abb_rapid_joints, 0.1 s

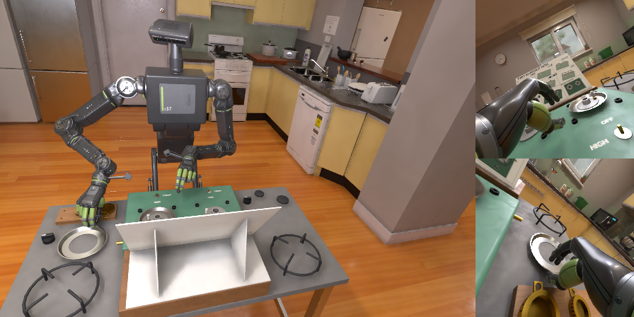R joints 15 57 -44 109 -6 -59 81, 490 -344 33, 31 -10 -95, 89 -32 32, 22, tips 15 28 124, 24 65 126, 6 66 125, -10 40 66, -21 39 59. L joints 2 12 -50 115 -58 -45 72, 446 -24 130, 72 -27 -64, -66 1 -75, 34, tips 15 -20 125, 23 -69 125, 6 -69 125, -10 -40 66, -21 -39 59. Torso joints 425. Camera 1334 -94 799, -82 28 -50, 26 96 11
T_ROB_R: MoveAbsJ [15.2,56.5,-43.9,109.2,-5.6,-59.3,81.2], vmax, fine, tool0;
T_ROB_R: g_MoveTo 22.0;
T_ROB_R: Set_thumb [15.1,28.4,124.3];
T_ROB_R: Set_index [23.5,65.1,125.6];
T_ROB_R: Set_middle [6.3,65.6,125.3];
T_ROB_R: Set_ring [-9.9,40.2,65.9];
T_ROB_R: Set_little [-21.3,39.5,59.5];
T_ROB_L: MoveAbsJ [1.9,12.1,-49.7,114.7,-57.7,-44.5,72.4], vmax, fine, tool0;
T_ROB_L: g_MoveTo 33.9;
T_ROB_L: Set_thumb [14.9,-20.2,124.8];
T_ROB_L: Set_index [23.3,-69.1,125.2];
T_ROB_L: Set_middle [6.1,-69.2,125.3];
T_ROB_L: Set_ring [-9.8,-40.1,66.0];
T_ROB_L: Set_little [-21.5,-39.3,59.3];
Set_torso [425.3];

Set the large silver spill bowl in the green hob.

T_ROB_R: MoveAbsJ [17.8,56.0,-44.7,106.4,1.8,-58.9,77.0], vmax, fine, tool0;
T_ROB_R: Set_thumb [15.5,27.9,124.7];
T_ROB_R: Set_index [23.5,65.3,125.6];
T_ROB_R: Set_middle [6.2,65.0,125.2];
T_ROB_R: Set_ring [-9.9,40.5,65.8];
T_ROB_R: Set_little [-21.0,39.5,59.5];
T_ROB_L: MoveAbsJ [-1.7,13.1,-46.6,122.0,-53.6,-50.3,71.5], vmax, fine, tool0;
T_ROB_L: g_MoveTo 30.5;
T_ROB_L: Set_thumb [14.9,-23.7,124.0];
T_ROB_L: Set_index [23.3,-69.2,125.2];
T_ROB_L: Set_ring [-9.8,-39.9,65.7];
T_ROB_L: Set_little [-21.4,-39.5,59.5];
